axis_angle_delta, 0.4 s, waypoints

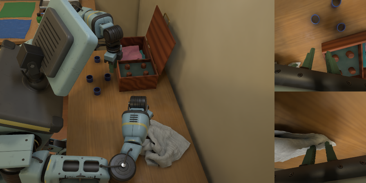R 575 33 16, 25 23 -94, -68 73 0, 25. L 440 251 190, -1 0 -100, 51 86 0, 30. Base. Camera 356 -593 959, 17 65 -74, 98 -18 7

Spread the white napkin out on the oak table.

right position: -0.8 1.9 -0.2; rotation: -0.03 -0.08 1.00 1.7
left position: 0.1 0.0 0.0
base: 0.0 0.0 0.0
